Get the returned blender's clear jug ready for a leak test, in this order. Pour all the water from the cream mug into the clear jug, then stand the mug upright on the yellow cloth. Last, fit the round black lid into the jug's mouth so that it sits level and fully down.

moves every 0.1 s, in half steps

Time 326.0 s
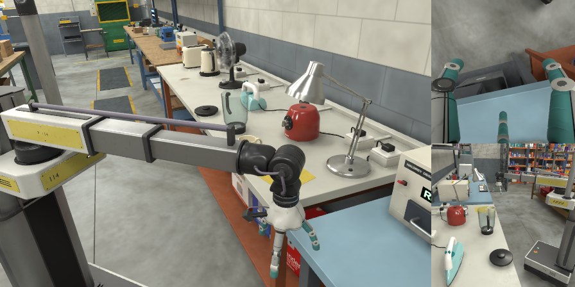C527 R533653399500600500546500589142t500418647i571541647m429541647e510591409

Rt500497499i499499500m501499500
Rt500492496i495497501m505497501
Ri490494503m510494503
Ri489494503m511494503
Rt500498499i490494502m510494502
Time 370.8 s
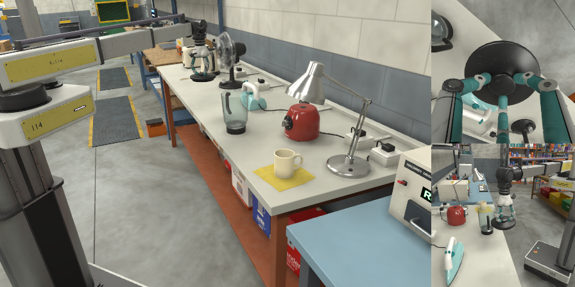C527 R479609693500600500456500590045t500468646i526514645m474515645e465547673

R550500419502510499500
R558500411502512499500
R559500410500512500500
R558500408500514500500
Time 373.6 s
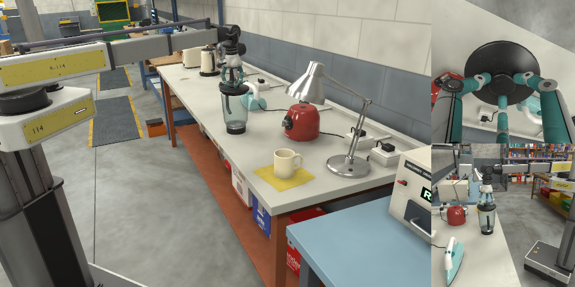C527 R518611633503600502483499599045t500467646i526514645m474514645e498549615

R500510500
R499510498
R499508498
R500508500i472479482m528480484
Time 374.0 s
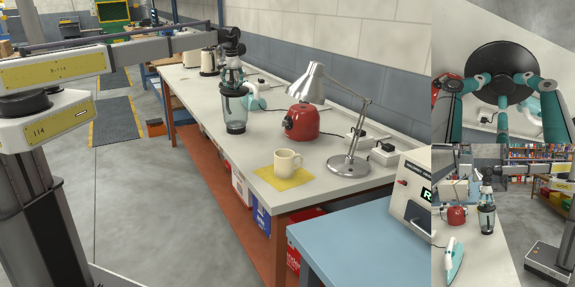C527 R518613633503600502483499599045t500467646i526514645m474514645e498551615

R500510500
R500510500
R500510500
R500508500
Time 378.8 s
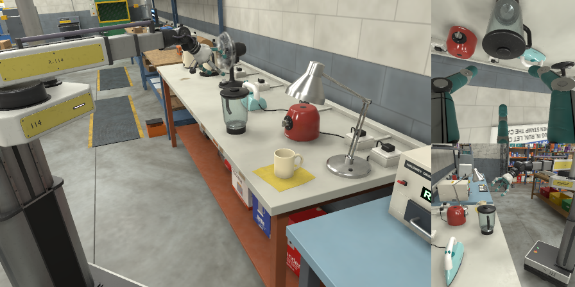C527 R500586621563566542471470591100t500442646i550529647m450529646e444545579

hold
hold
hold
hold
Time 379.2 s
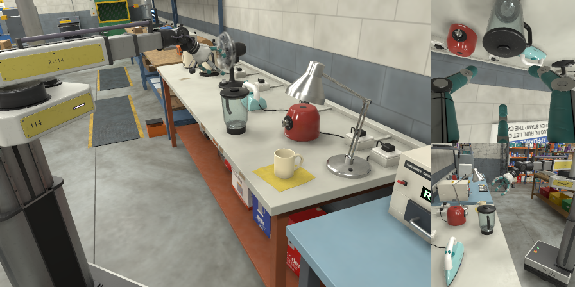C527 R500585621564565542471469591100t500442646i550529647m450529646e443545578

hold
hold
hold
hold
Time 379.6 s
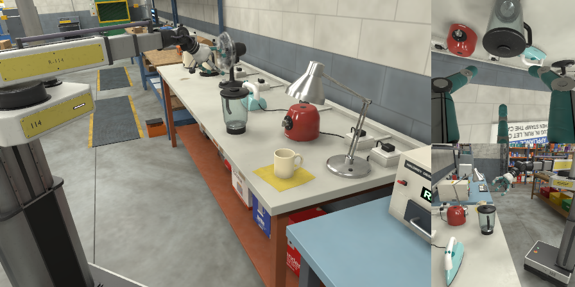C527 R500585621564565542471469591100t500442646i550529647m450529646e443545578

hold
hold
hold
hold
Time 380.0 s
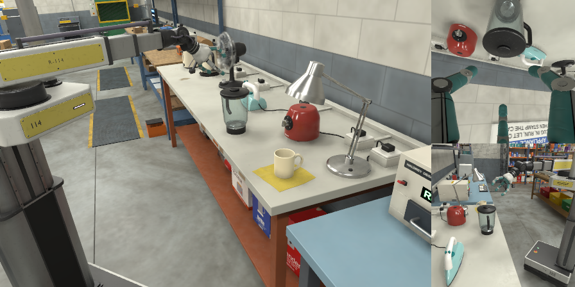C527 R500585621564565542471469591100t500442646i550529647m450529646e443545578

hold
hold
hold
hold
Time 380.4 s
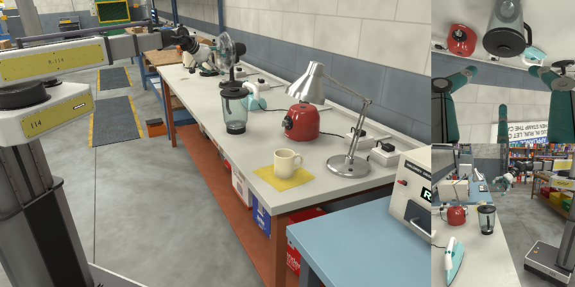C527 R500585621564565542471469591100t500442646i550529647m450529646e443545578

done
